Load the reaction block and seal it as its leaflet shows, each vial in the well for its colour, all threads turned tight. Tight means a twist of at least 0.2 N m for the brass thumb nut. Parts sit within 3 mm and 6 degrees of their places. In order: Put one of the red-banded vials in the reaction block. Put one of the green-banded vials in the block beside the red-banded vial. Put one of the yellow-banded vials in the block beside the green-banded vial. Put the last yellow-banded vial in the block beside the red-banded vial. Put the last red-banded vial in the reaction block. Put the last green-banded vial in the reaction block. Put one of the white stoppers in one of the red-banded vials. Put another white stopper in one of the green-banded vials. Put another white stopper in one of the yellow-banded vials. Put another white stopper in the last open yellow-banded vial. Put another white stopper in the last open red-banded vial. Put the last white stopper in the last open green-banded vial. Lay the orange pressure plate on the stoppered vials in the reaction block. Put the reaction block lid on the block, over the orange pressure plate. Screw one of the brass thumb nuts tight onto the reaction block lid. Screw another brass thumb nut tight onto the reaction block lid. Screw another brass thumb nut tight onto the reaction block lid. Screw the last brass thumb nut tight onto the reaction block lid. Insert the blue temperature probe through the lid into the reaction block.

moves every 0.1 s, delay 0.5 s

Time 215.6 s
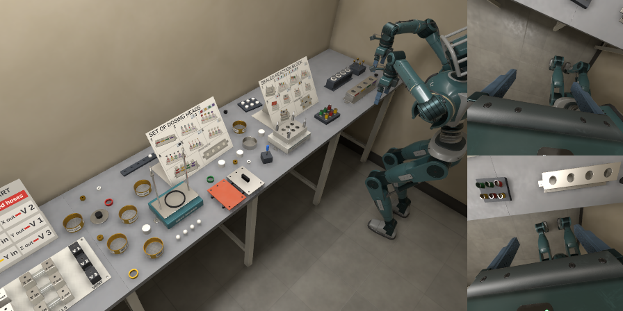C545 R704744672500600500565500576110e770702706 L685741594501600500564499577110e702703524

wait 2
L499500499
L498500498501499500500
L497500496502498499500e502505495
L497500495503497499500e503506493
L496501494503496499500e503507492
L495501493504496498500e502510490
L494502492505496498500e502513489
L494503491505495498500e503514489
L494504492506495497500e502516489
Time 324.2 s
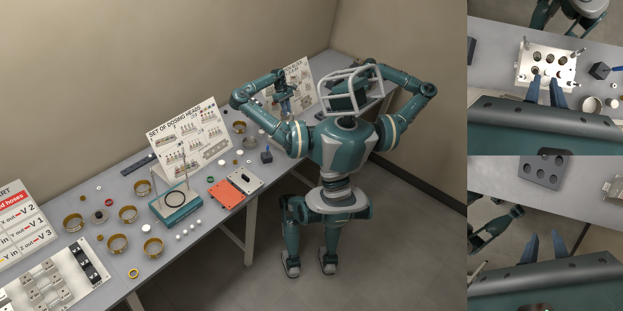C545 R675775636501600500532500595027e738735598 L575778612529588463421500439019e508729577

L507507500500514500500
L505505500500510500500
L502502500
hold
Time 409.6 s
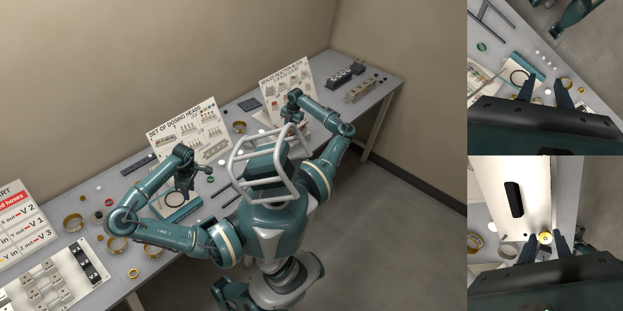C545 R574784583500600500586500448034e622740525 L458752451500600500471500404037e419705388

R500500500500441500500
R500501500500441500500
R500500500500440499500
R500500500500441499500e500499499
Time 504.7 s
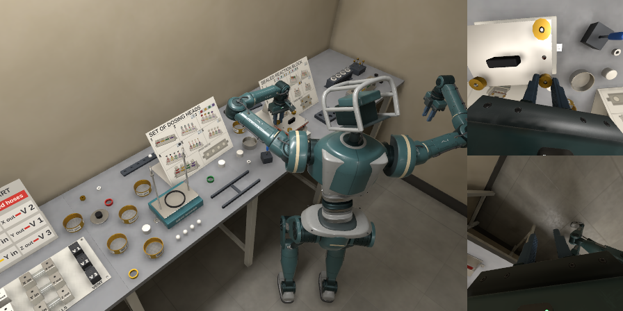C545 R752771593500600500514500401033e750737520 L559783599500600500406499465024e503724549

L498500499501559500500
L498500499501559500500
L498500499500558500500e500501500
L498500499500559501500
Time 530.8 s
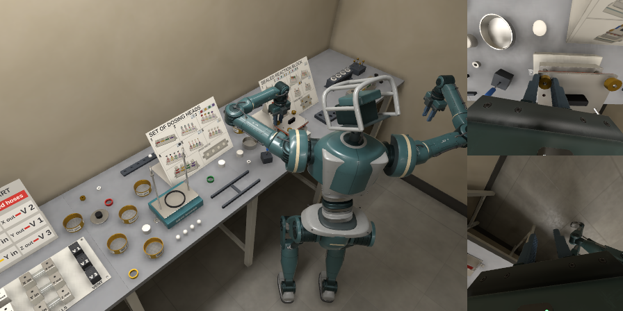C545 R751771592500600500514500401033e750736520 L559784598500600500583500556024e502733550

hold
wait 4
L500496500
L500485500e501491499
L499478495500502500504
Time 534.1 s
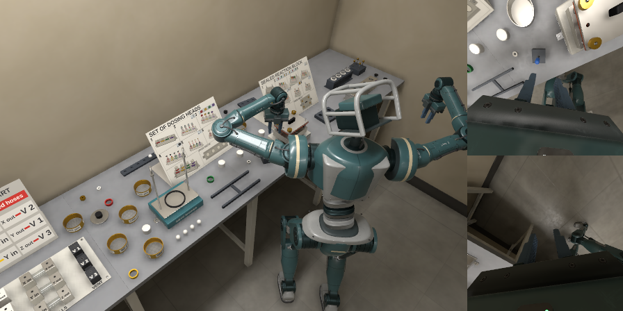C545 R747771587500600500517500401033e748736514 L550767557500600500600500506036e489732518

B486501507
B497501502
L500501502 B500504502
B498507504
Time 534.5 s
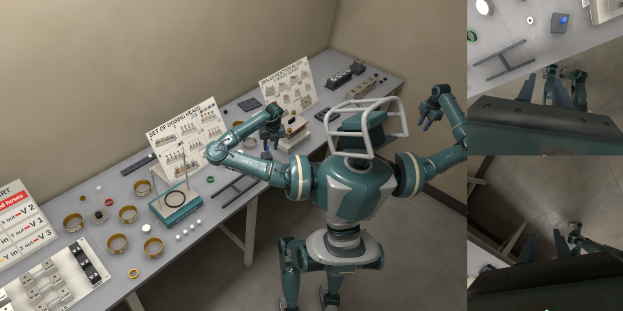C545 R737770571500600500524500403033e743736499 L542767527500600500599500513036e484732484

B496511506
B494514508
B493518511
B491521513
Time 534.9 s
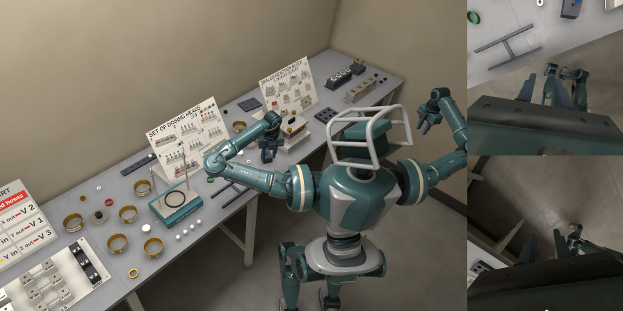C545 R734770566500600500527500404033e742736494 L540767517500600500599500516036e483732472

B490523514
B489526515
B489528516
B488530518
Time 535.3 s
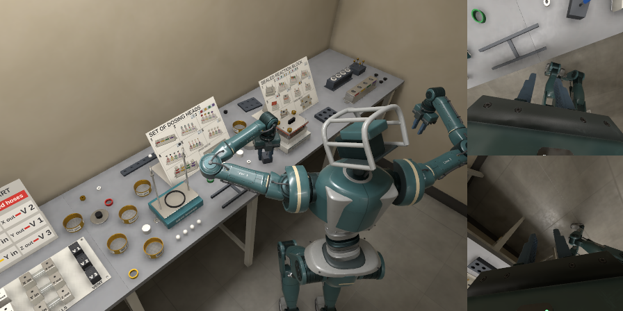C545 R727771567500600500528500404033e737736495 L535767514500600500598500518036e479732469

B487533520
B486535521
B485536521
B485536521
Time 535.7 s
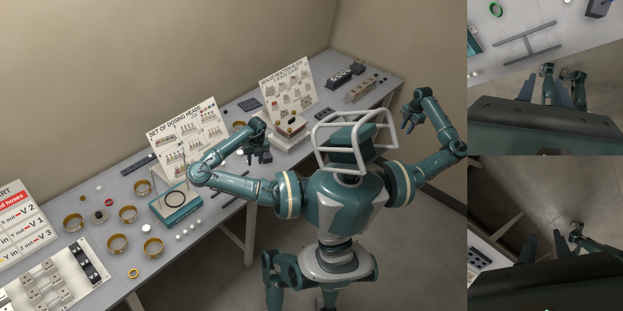C545 R712771566500600500532500405033e725736495 L522767506500600500598500522036e468732458

B484538522
B484538523
B484538523
B485538523
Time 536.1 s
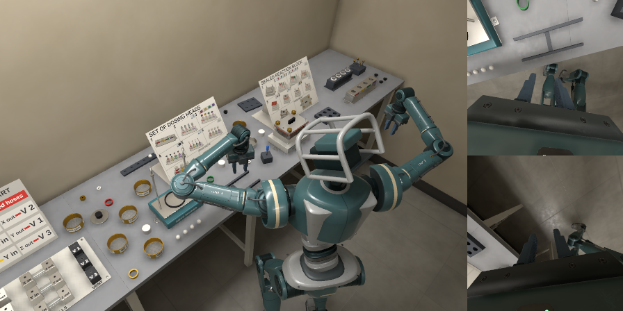C545 R691771565500600500538500407033e708736495 L505767494500600500596500527036e454732442

B485537522
B485537522
B485536521
B486535521
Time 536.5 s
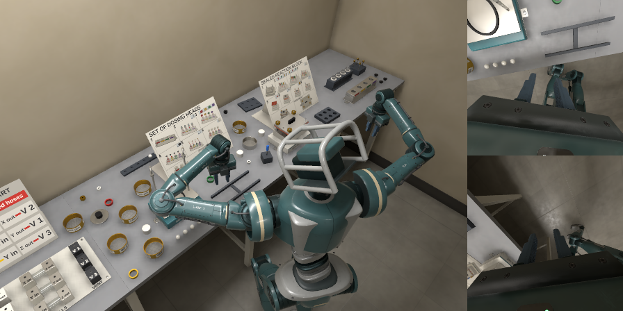C545 R667770562500600500544500410033e688736493 L486767478500600500594500534036e439732423

B487533520
B487532519
B488530517
B489527516
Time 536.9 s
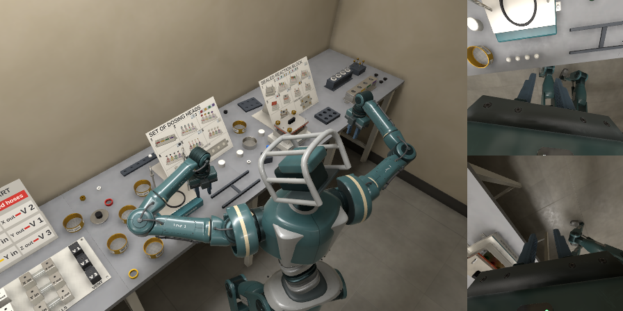C545 R643770557500600500550500413033e669736490 L468767461500600500592500540036e425732403

B491523514
B492521512
B493518511
B494515509
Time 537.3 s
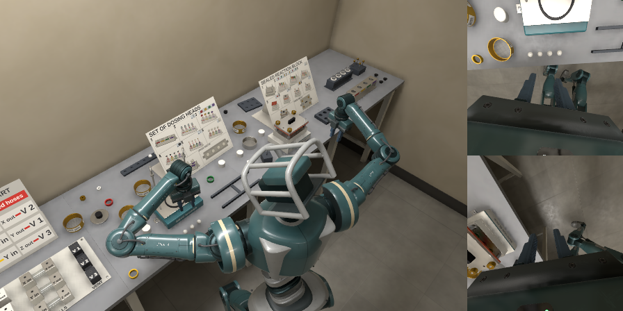C545 R622771552500600500555500417033e652736486 L454767445500600500589500546036e413732385

B495512507
B496509505
B498505503
hold
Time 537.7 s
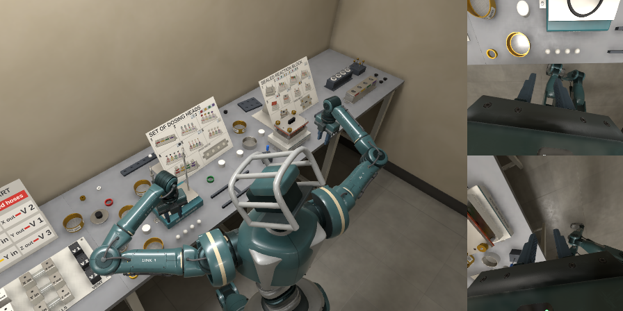C545 R607771547500600500559500419033e640736482 L443767433500600500587500550036e406732371

B502504499
B505510498
B508517497
B511523496
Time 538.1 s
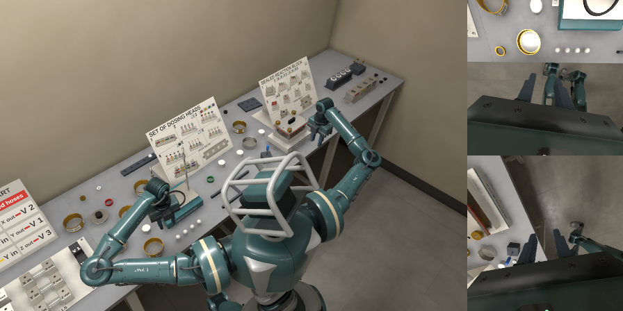C545 R599770544500600500561500421033e633736480 L438767426500600500586500552036e402732363

B513528495
B515531494
B516533494
B516534494
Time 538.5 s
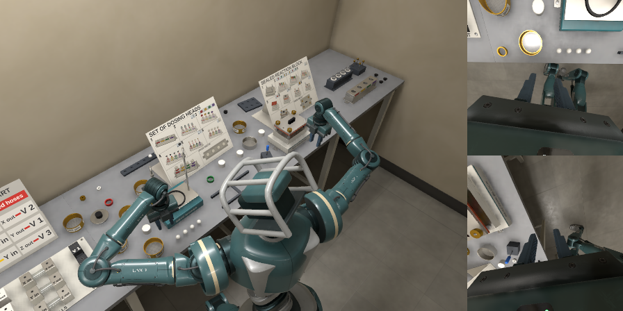C545 R597771543500600500561500420033e631736480 L436767426500600500586500551036e400732363

B516534494
B516533494
B514530494
B512527495
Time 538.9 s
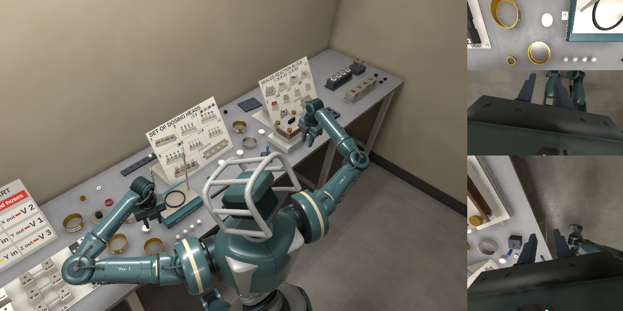C545 R587771542500600500559500420033e620736478 L424767427500600500586500550036e387732365

B510521496
B508515497
B505509498
hold
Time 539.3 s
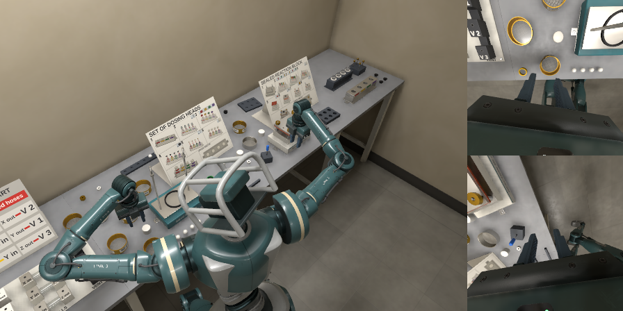C545 R573770541500600500558500419033e605736477 L408767429500600500587500549036e370732368

hold
hold
hold
hold
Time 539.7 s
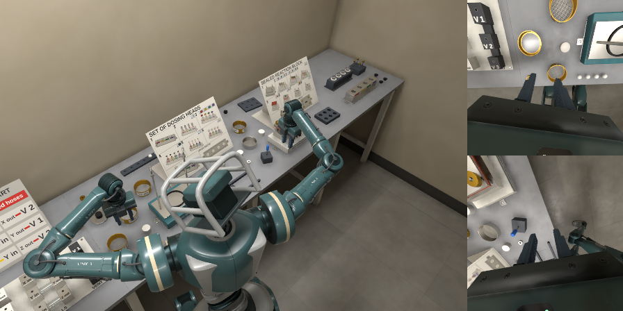C545 R564770541500600500557500418033e596736476 L398767431500600500588500547036e359732370

L490505508503498501500
L480510518505495503500
L472514524505495503500
L468516528505496503500
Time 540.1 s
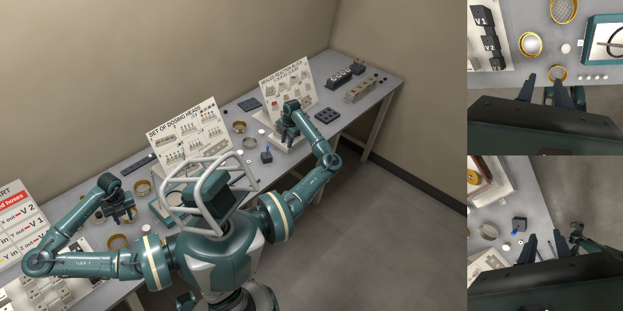C545 R564771541500600500557500418033e595736476 L397767431500600500588500547036e358732370

L466517529504497503500
L466518530503497502500
L465518530503497502500
L465518530504497503500
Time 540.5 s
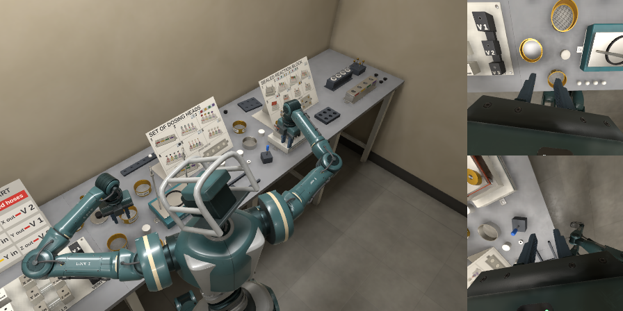C545 R564770541500600500557500418033e595736476 L393769435498600504586500551036e358733370

L465517530504497503500e500499513
L465517530504496503500
L466516530505496504500
L465517530506496504500
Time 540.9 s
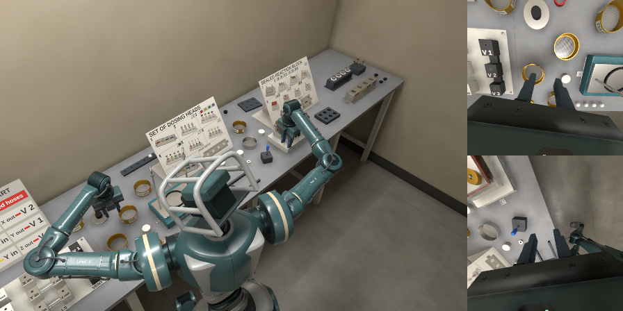C545 R564770541500600500557500418033e595736476 L379777447494599509583500555036e357736372

L465517530506495504500
L465518531505495504500
L466517530505495504500
L467516529505495504500
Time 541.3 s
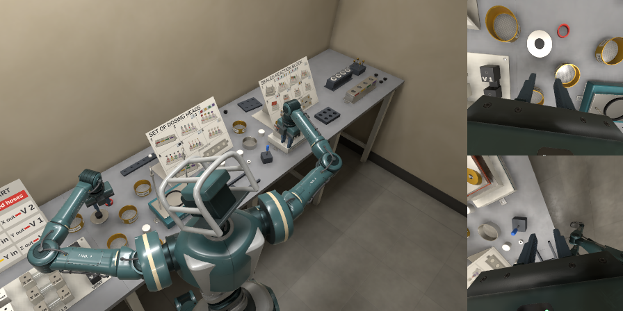C545 R564770541500600500557500418033e595736476 L363784460490599513580500560036e357736378

L467516529505495505500
L468517529505496505500
L470516527504496504500
L471515526504496504500
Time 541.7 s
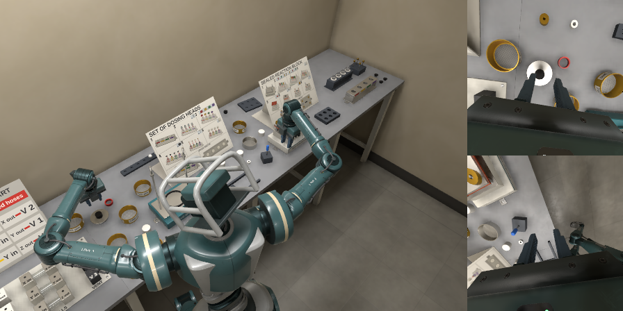C545 R564770541500600500557500418033e595736476 L348792473483597519576500565036e358739387

L477512522504497503500
L484508516503498502500
L491503509
L497501503501499501500
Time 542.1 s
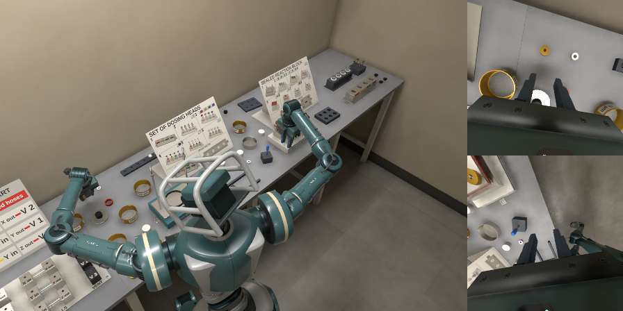C545 R564771541500600500557500418033e595736476 L333799485476594524571500570036e360742398

hold
hold
L499505500500506500500
L499511499500511500500
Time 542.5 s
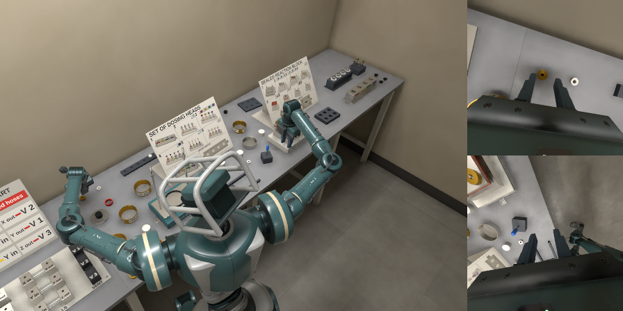C545 R564771541500600500557500418033e595736476 L323804494471592527568500573036e364746409

L498515497500513500500
L498517497500512500500
L499518498500508500500
L500517500
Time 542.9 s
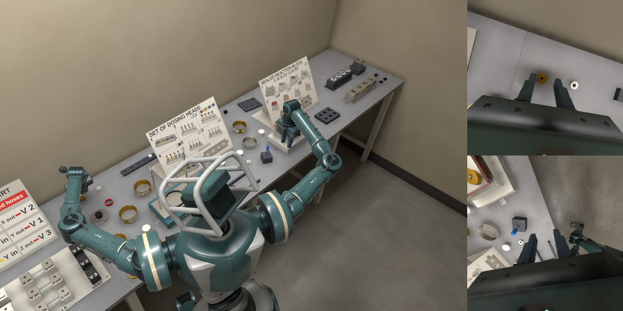C545 R564770541500600500557500418033e595736476 L322804495470591528567500574036e364746409

L501510501
hold
hold
hold
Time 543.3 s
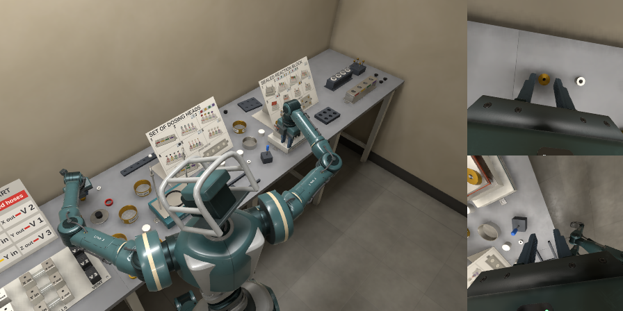C545 R564770541500600500557500418033e595736476 L322810494475591532579500561036e364749407

L499500500500500500482
hold
L500500500
hold
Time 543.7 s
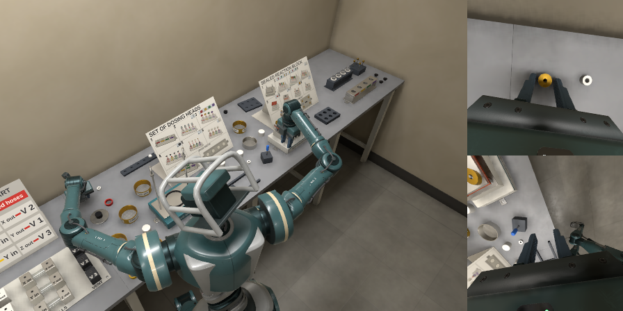C545 R564771541500600500557500418033e595736476 L322815494476591533581500559036e364752408

hold
L500500500500500500493
L500500500500500500504
hold
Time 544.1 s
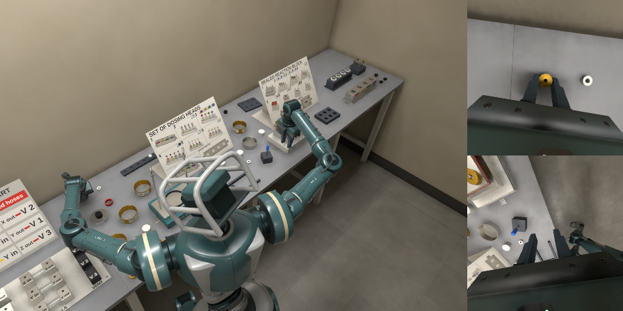C545 R564771541500600500557500418033e595736476 L321815494476591533581500559025e364752408

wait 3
L504489496499499500500
L511478492
L522475483498499498500e489481477
L532478474496499497500
L536480470496498497500
L538480470496498497500
L537480471496499497500
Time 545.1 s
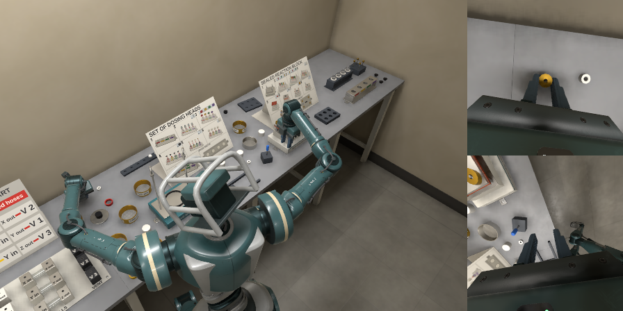C545 R564771541500600500557500418033e595736476 L323812493476592532580500559024e364751407

L537478472497499497500
L537477472497499497500
L536477472497499498500
L536476472497499498500
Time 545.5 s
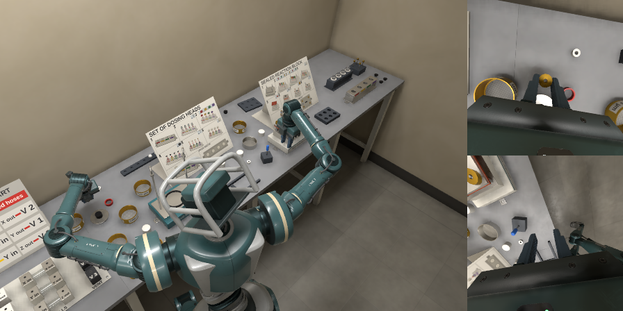C545 R564770541500600500557500418033e595737476 L336802482478593528579500561024e359743394

L535476472497499497500
L536477472496498496500
L536477472495497496500e500491490
L537477471494497495500
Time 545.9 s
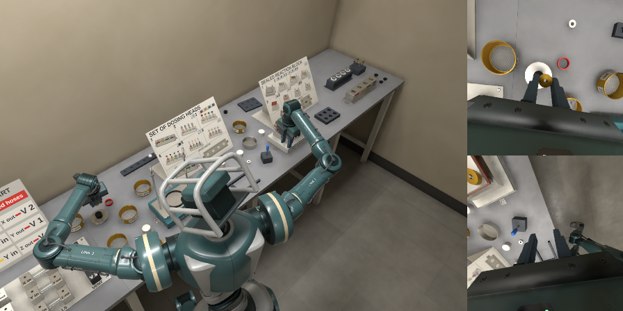C545 R564770541500600500557500418033e595737476 L353793470481595523578500562024e357740383

L537478471494497494500
L536480471493497494500
L535480473493497495500
L528484479495498496500
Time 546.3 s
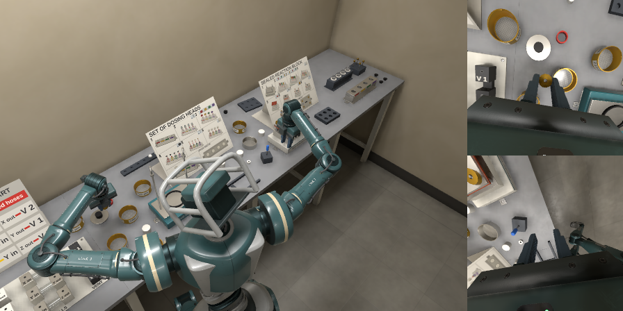C545 R564770541500600500557500418033e595737476 L368783458484597519576500565024e357738376

L520488485497499497500
L511493492498499497500
hold
hold
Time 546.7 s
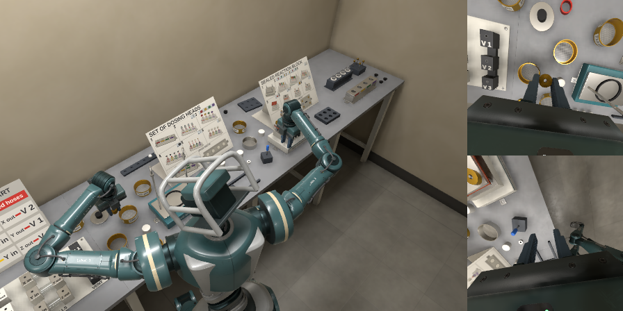C545 R564771541500600500557500418033e595736475 L384774445491599510573500568024e358735373

hold
hold
B499496501
B497490504
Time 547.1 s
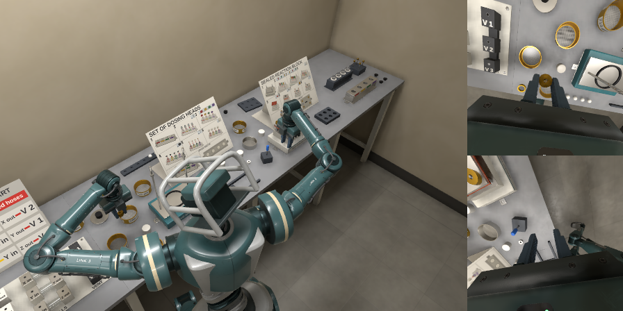C545 R564770541500600500557500418033e595736476 L391769440494600506572500569024e358733373

B495483506
B493478508
L501500500 B491473510
B490469512
B490467513
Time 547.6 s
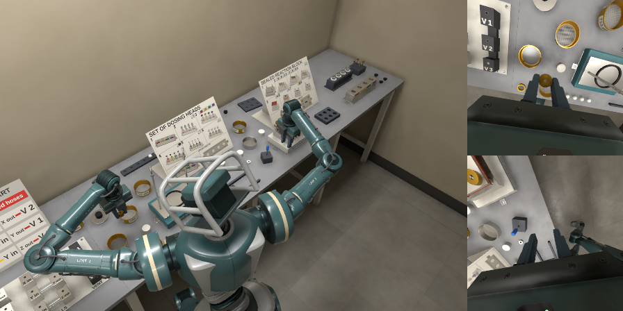C545 R564770541500600500557500418033e595736476 L392769440495600505572500570024e358733374

B490466513
B490466513
B490468512
B491472511
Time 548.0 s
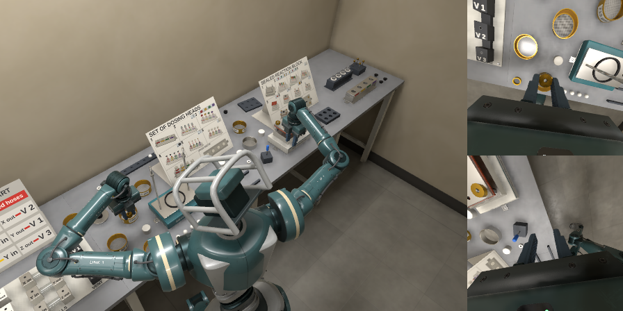C545 R571770544500600500559500419033e603736479 L401769438495600505570500572024e368733371

B493477509
B495482507
B496488505
B498494503
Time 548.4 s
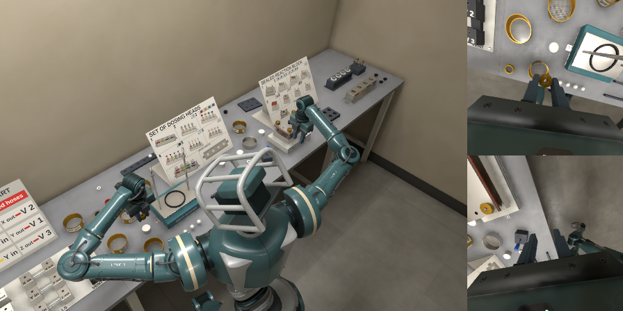C545 R580771549500600500562500422033e614736485 L415769436494600505567500574024e384733368

B500497500
B501496498
B502493496
B503489494
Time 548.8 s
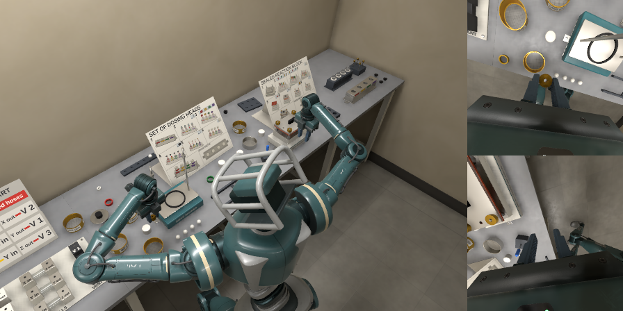C545 R586771552500600500564500423033e623736490 L424769435494600505565500576024e396733366

B504485492
B504482491
B505479490
B505476488
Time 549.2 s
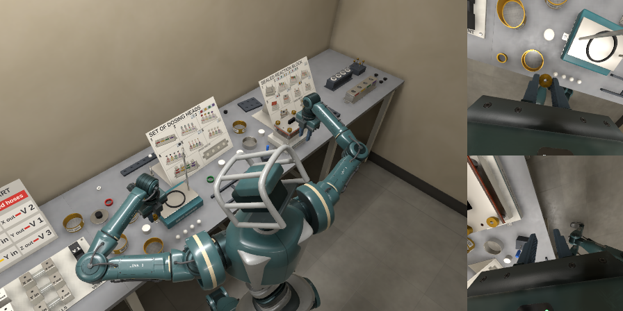C545 R588770553500600500564500423033e625736491 L425769436494600505565500576024e398733367

B506473487
B507471486
B507470485
B508468483
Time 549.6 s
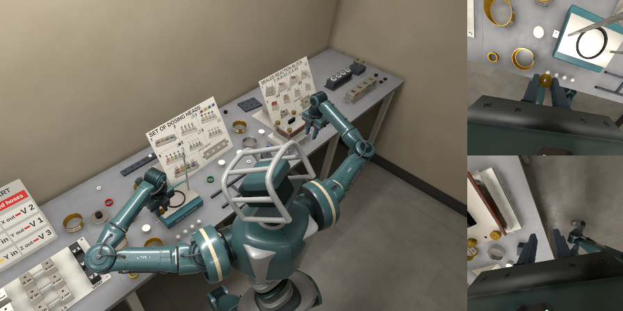C545 R597771556500600500562500422033e631736493 L432769443494600505567500574024e402733374

B508465482
B508463482
B508462481
B509462480
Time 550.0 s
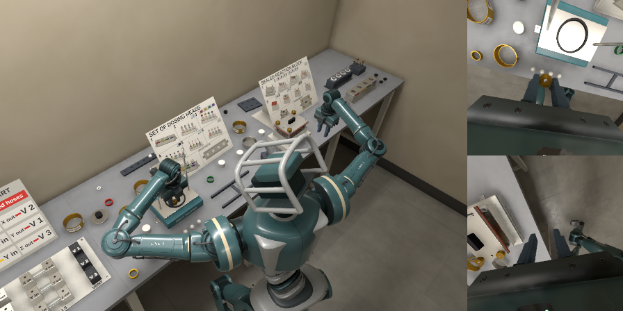C545 R613771562500600500559500419033e644736497 L443769456494600505570500572024e410733387

B509462480
B509461480
B509462481
B509462481
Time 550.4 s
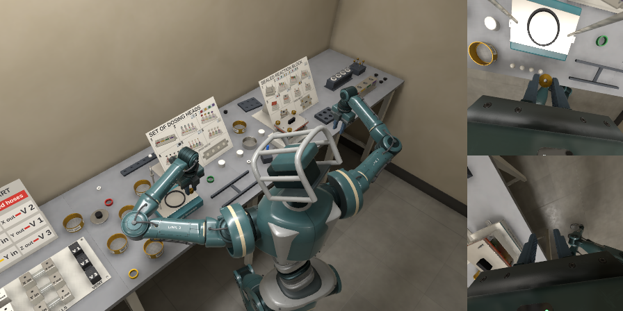C545 R634771567500600500555500416033e661736500 L459769471495600506574500568024e422733403

B509462481
B508463482
B508465482
B508467483
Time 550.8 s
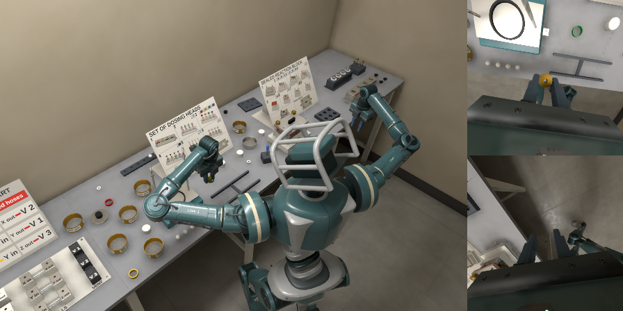C545 R658771572500600500549500413033e681736504 L477769486495600506578500563024e436733421

B508468484
B507470485
B506473486
B506476488
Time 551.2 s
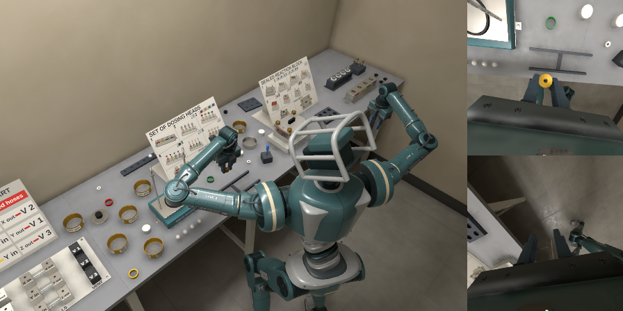C545 R680771575500600500544500410033e699736506 L495769500495600506581500558024e451733438

B505478489
B504481490
B504485492
B503488494
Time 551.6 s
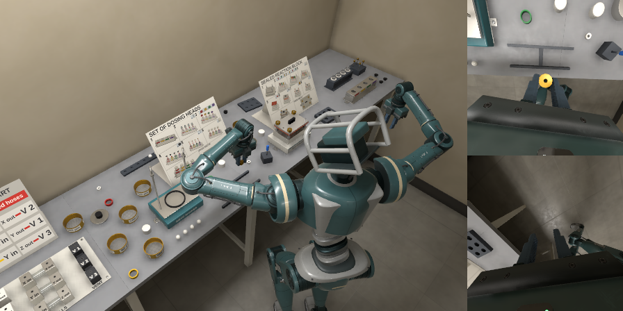C545 R700771577500600500540500408033e716736507 L511769511496600506584500554024e464733451

B502491496
B501494497
B502497498
B510498489
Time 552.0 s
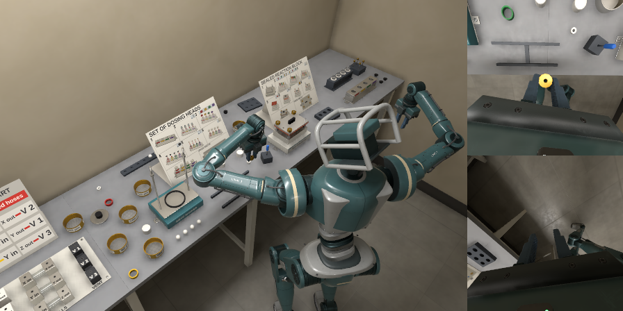C545 R713771578500600500537500407033e727736507 L522769518496600507586500552024e473733460

B524495474
B536491461
B540489457
B533492464
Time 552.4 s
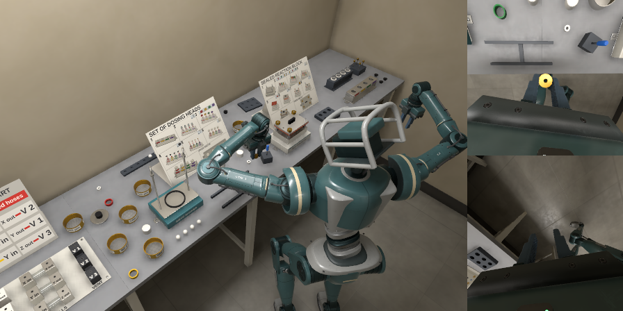C545 R717771578500600500536500407033e732736507 L526769520496600507586500551024e478733464

B518496481
hold
hold
hold
